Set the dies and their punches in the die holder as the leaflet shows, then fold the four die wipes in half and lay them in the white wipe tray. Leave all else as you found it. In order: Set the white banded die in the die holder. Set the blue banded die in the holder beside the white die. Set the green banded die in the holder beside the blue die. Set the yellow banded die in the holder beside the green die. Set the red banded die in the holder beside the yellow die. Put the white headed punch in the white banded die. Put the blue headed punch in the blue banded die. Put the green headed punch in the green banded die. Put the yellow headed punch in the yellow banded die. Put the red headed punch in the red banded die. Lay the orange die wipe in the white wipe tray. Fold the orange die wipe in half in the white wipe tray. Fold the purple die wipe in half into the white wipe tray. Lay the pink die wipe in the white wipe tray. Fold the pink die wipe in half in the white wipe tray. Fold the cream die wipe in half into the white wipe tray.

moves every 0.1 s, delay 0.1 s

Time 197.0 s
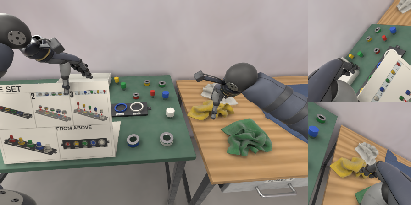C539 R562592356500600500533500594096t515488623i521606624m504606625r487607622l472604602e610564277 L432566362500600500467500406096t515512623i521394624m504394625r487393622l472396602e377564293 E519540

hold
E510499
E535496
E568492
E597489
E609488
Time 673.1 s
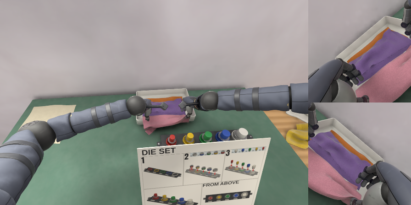C547 R542641362493600498480501598035t515522624i521572625m504572625r487572622l472575609e609552301 L494641359508600499493500400034t514478624i521429625m504428625r487428622l472426609e413592302 E500548

R500497501t500494500i500506500m500506500r500506500l500506500 L500497501t501507500i500493500m500494500r500494500l500494500
R499497501t500497500i500502500m500502500r500502500l500502500 L500497501t501503500i500498500m500497500r500497500l500498500
R499497501501500500500t500493500i500506500m500506500r500506500l500506500 L500497501501500500500t500507500i500494500m500493500r500494500l500493500
R500497501t500497500i500502500m500502500r500502500l500502500 L500496501t500502500i500498500m500498500r500497500l500497500
R500497500t500494500i500505500m500505500r500505500l500505500 L500497500t500505500i500495500m500495500r500495500l500495500
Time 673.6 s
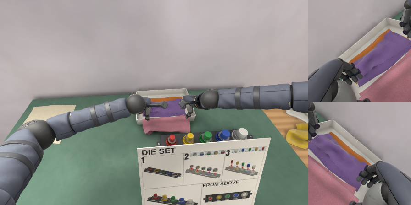C547 R542639362493600499480500598049t515515624i521579625m504579625r487579622l472581610e609551300 L494639359508600500493501400049t515485624i521421625m504421625r487421622l472418610e413591303 E500548

R500497500t500498500i500502500m500502500l500502500 L500497500t500502500m500498500r500498500
Rt501497500i500504500m500503500r500504500l500504500 Lt500504500i500496500m500497500r500497500l501497500
R500499501m500502500 Lm500498500r500498500
hold
Rt500499500
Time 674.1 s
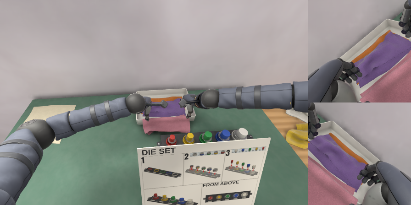C547 R542638363493600499480500598057t515511624i521583625m504583625r487584622l472586610e609550300 L494638359508600500493501400057t515490624i521417625m504417625r487417622l473414610e413591303 E500548

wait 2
R500501499i500499500r500499500l500499500 L500500500t500499500i500501500
Rt500501500r500498500l500497500 L500501500r500502500l500502500
R500503499t500506500i500497500m500499500 L500503500t500494500i500503500m500501500
R500505499t500503500i500496500m500497500r500497500 L500505500501500501500t500497500i500503500m500503500r500503500
R500506499501500500500t500507500i500496500m500498500r500497500l500498500 L500506500t500493500i500504500m500502500r500503500l500503499
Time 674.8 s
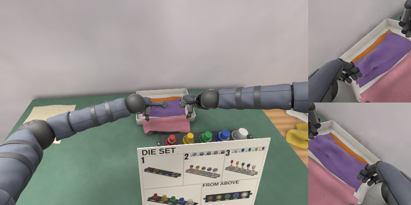C547 R542640362493600499480500598053t515514624i521581625m504582625r487582622l472583610e609552300 L494640360508600501493501400053t515486624i521419625m504418625r487418622l473416610e414591303 E500548

R500507499t501517497i499490499m500494499r500495500l500495500 L500507500t501482497i500510499m500506499r500505500l500505500e500500501
R500508499t500503500i500496500m500495500l500497500e499502501 L500508499t500497500i500504500m500505500l500503500
R500508499t500508499i500494500m500496500r500494500l500495499 L500507499t500499500i500504500r500505500l500505500
R500507499t499496501i500500501r500497500l500499500 L500508499m500504501r500504500
R500508498t500503500i500499500r500495500l500495500 L500508500t500494499i500503500m500501500r500505500l500506500
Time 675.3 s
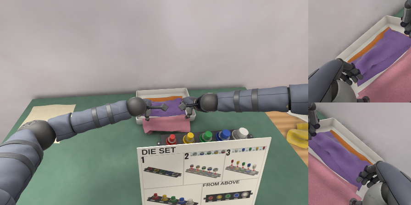C547 R542643362493600500480499598036t515524624i521573625m504577625r487575622l472577609e609553301 L494643359507600501493502400040t515480624i521426625m504424625r487425622l473423609e414592302 E500548

R500510499t501514497i500493499m500495499l500496500 L500509499t501480496i499509499m500503499r500504500
R500511500t500502500i500495500m500495500r500494500 L500511499500500501500t500497500i500504500m500505500r500505500l500504500
R500512500l500496500 L500512500t500502501i500503500m500504500l500503500
R500512499t499497502i500497501m500496501r500495500l500495500 L500512500t499505503i500502501m500504501r500505500l500504500
R500510499m500496500 L500510500t500500501m500505500l500504500
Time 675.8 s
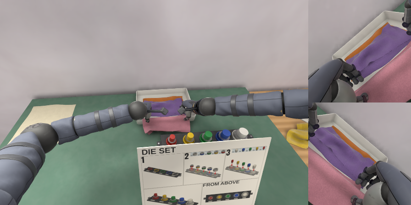C547 R542649362493600500480499598028t515526624i521568625m504571625r487568622l472571609e608558301 L494649359506600501493502400028t515474624i521432625m504429625r487431622l473429609e415594301 E500548

R500507500m500495500 L500507500
R500503500t500504499i500497499m500498499 L499504500t501492498i500505499r500505500l500506500
Rt499500500i500500499m500498500 Lt500500499i500501500r500501500l500501500
Rt500499500 Lt500501500m500501500r500499500
R500500500t500501501i500499501m500497501r500497500l500497500 Lt499501501i500501500m500503500r500501500l500500499
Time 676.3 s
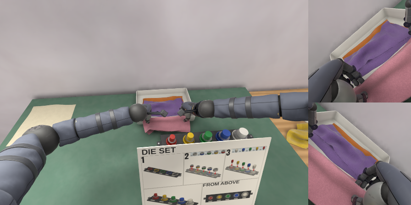C547 R542651362493600500480499598022t515529624i521565625m504567625r487567622l472569609e607559301 L494651359506600501493502400021t515470624i521435625m504434625r487435622l473433609e415595301 E500548

Rt501506499i500497500m500499500r500495500l500495500 Lt500495499i500504499m500501500r500505500l500505500
Rt502522493i500489497m500496498l500495500 Lt500498500i500502500m500502500r500502500l500501500
Rt504533486i499482494m500491497r500495500l501494500 Lt501492498i500505499m500502499r500505500l500505500
Rt502524490i499487496m500493498 Lt500500501i500500501m500503500r500499500l500499500
Rt502519492 Lt500494499i500503499m500502500r500504500l500504500
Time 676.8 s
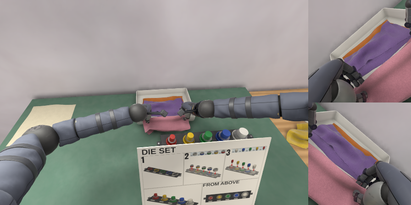C547 R542651362493600500480499598004t517542621i520561625m504560624r487560622l473562609e608559301 L494651359506600501493502400012t516465623i521440625m504437625r487439622l472437609e415595301 E500548

R500502501t501515494r500498500l500498500 L500501500t501487496i500507498m500504499r500503500l500503500
Rt500512495i500489496r500498500 Lt502481493i500511496m500505498r500505500l500505500
R500502501t500508498i500491498m500498500r500498500l500498500 Lt501488496i500507498m500504499
Rt499504499i500493498m500499500 Lt501491497i500506498m500501500
Rt499503499 Lt500493498i500505499l500501500
Rt499501500i500495499r500498500l500499500 Lt500495499i500504500r500501500l500501500
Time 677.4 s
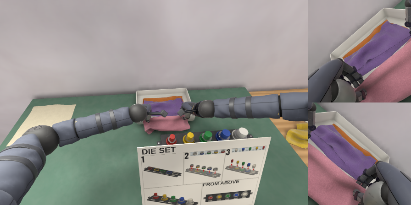C547 R542651362493600500480498598005t517540622i520561625m504560624r487557622l473559609e608559302 L494651359506600501493502400006t516463623i521441625m504441624r487443622l472442609e415595301 E500548

Rt499500500i501496499m500501500 Lt500498500i500503500m500499501
Rt499498501i501497500m500501501 Lt500499500i499502500r500502500l500501500
Rt499498501i500498500 Ll500502500
Rt499498501i500499500m500501501 Lt500499500r500502500
Rl500499500 L501500500t499499500i500501500
Ri500498499r500499499 Lt499500500
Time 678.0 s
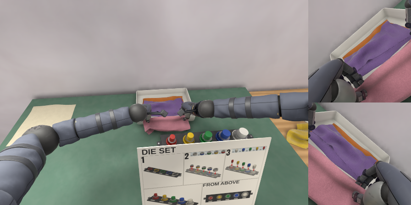C547 R542651362493600500480499598009t516536624i521560626m504561625r487556622l473558609e607559301 L494651359506600501493502400008t516464624i520442625m504440625r487445622l472444609e415595301 E500548

Rt499500500
hold
Lt500498499m500501500
Rt500501500m500499500 Li500501499
hold
L499500500t500498500
hold
L500500500
hold
Ri500497500
hold
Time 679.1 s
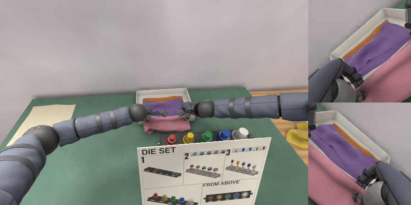C547 R542651362493600500480499598009t515536624i521560626m504560625r487556622l473557609e607559301 L494651359506600501493502400008t515465624i521442625m504441625r487446622l472444609e415595301 E500548

Rt500501500
Rt500502499r501498500l500499500
R500499499m500499500 L500499500
R500498499i500497499 L500498500
R500497500 L500496500
R500496499 L500495500
R500495499 L499496500i500501500
R500495499t500501500 L499496500
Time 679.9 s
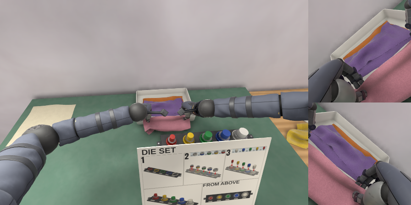C547 R542650362493600500480499598007t516538623i521560626m504559625r488556622l472556609e608558301 L494650359506600501493502400008t515465624i521443625m504441625r487446622l472444609e415595301 E500548

L500497500
R500498500 L500498500r500501500
hold
hold
hold
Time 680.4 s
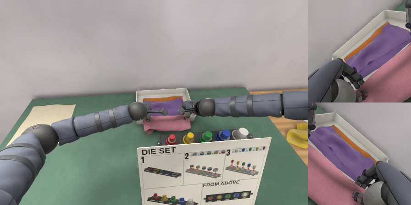C547 R542649362493600500480499598006t516538623i521560626m504559625r488555622l472556609e608558301 L494649359506600501493502400007t515465624i521443625m504441625r487447622l472444609e415595301 E500548

R500499499 L500499500
R500498499 L500498500e499495501
R500497500 L500497500
R500497500
R500497499 L500498499l500501500
R500497499 L500497500
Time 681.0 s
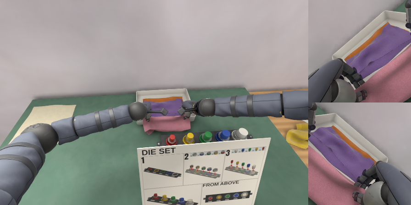C547 R542648362493600500480499598006t516538623i521558625m504559625r488554622l472556609e608558301 L494649359506600501493502400007t515464624i521443625m504441625r487447622l472444609e415594302 E500548

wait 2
R500500500
hold
Rt500502500i500499500 Lt500498499i500501500m500501500
R500499500t500505498i500497499m500499499 L500499499t501494498i500503499
R500498500t500506498 L500498499m500502499
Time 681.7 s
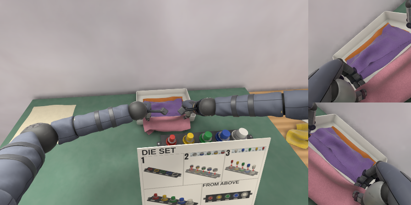C547 R542648362493600500480499598003t516540623i521557625m504559625r488554622l472556609e608557301 L494648359506600501493502400003t515461623i521444625m504442625r487447622l472445609e415594302 E500548

R500498500i500497499m500498499r500499500l500499500 L500498500t500495499
R500498500m500499500 L500498500i500502500m500501500
R500498500 L500498500
R500498500 L500498500t500497499i500503499
R500498500 L500498500m500501500r500501500l500501500
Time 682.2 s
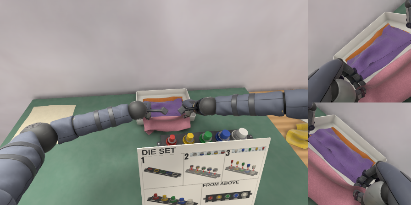C547 R542647362493600500480499598001t515541623i521556625m504558624r488554622l472555609e608557301 L494647359506600501493502400000t515459623i521445625m504443625r487447622l472445609e414593302 E500548

R500498499 L500498500t500496499i500503499
R500498499 L500498500
R500498500 L500498500
Li500504499m500501500r500501500
hold
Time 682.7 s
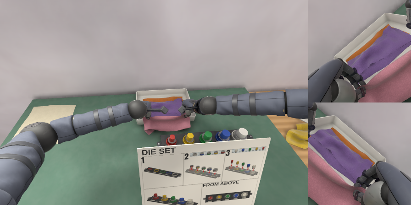C547 R542646362493600500480499598001t515541623i521556625m504558624r488553622l472555609e609556300 L494646359506600501493502400000t516458623i521445625m504444625r487449622l472446609e414593302 E500548

Ll501501500
Lt500496499i499504499
Rt501508498i499495499m500498500 Lt501492497i499506498m500502499
R500499500t502519492i499489496m500495498 L500499499t502481491i499512495m500505497r500501500
R500498500t504530484i499483492m501492496 Lt504469483i499519491m500509496
R500498500t505533482i499481491m501491496r500499500l500499500 L500498500t505468482i499520491
R500498500i498480491 L500498500
Ri497480491 Ll500501500
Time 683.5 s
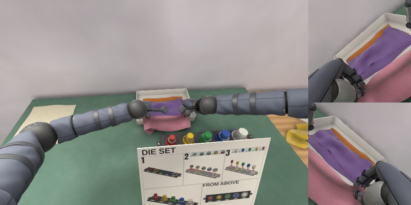C547 R542645362493600500480499598000t517542623i523557625m505557624r488553622l472555609e609556300 L494645359506600501493502400000t514457622i518445625m504446624r487450622l473447609e414593302 E500548

Rt504532481i496479491m500491496r500499500l500499500 Lt506468482i501521490m501508496r500501500
Rt505531482m500491496r500498500
L499500500i500522490l500501500
Rl500499500 Lm501509496
Rm501490496
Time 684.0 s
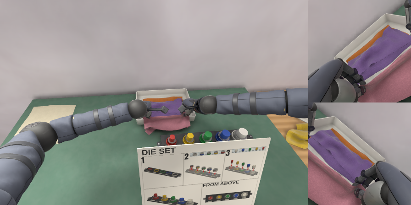C547 R542645362493600500480499598000t515545622i525555625m504556624r488551622l472553609e609556300 L494645359506600501493502400000t517456623i522445625m504446624r487450622l473448609e414593302 E500548

R500499500 L499499501
R500498502 L499498502r500501500
R500496503m500490496e498494502 L499496503
R500495504 L499495504499500499500
R500494506 L499494506
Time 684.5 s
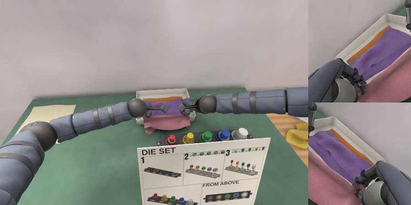C547 R542644363493600500480499598000t515545622i525555625m505556624r488551622l472553609e608554301 L494644360507600501493501400000t517456623i523445625m504447624r487451622l473449609e414592303 E500548

R500495506 L499494505
R501496504 L500495504
R501497503500499501500 L499497503
L499498502
R500499501500500500500
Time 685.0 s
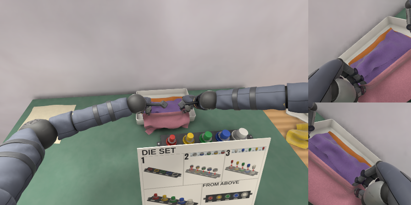C547 R542642365492600500479499598000t515545622i525555625m504556625r488551622l472553609e608552302 L494642362507600500493501400000t517456623i523445625m504447624r487451622l473449609e415591303 E500548

hold
hold
hold
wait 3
R501501500 L500501500
R501503501 L500503501
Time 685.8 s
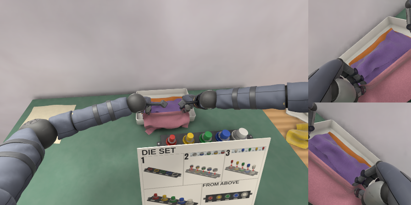C547 R542642365493600500479499598000t515545622i525555625m504556625r488551622l472553609e607552302 L494642363507600500493501400000t517456623i523445625m504447624r487451622l473449609e415591304 E500548

R501504501 L500504502500501500500
R500505502 L499505502
R500506502 L499506502
R500506502 L500506502
R500505502500501500500 L500505501
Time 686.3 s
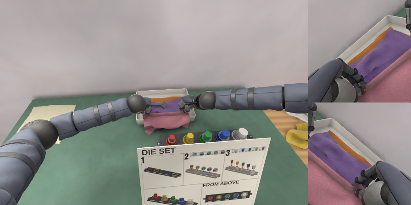C547 R542644366493600500479499598000t515545622i525555625m504556625r488551622l472553609e606554302 L494644364507600500492501400000t517456623i523445625m504447624r487451622l473449609e415592303 E500548

R500503501 L499503501
R500502500
L500501500
hold
hold
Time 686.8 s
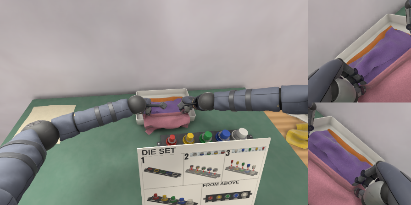C547 R542646367493600500480499598000t515545622i525555625m504556625r488551622l472553609e606555303 L494646364507600500492501400000t517456623i523445625m504447624r487451622l473449609e416592303 E500548

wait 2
R500500501 L499500501
R500500502t503522489i495485493m500492497r499501500l500501500 L499500502t502477488i497516493m500506497r500498500l500498500
R500500503t501504498i496494497m500498499r499506500l500506500 L499500503t500495498i498505498m500499500r500493500l499494500
R500500505t500491502i497502500m500502501r500508500l501506500 L499500504t499508502i498497500m500495501r500490500l500493500
R500500506t501488503i498504500m500504501r500508500l499508500 L499500505500499500500t499509502i499496500m500494501
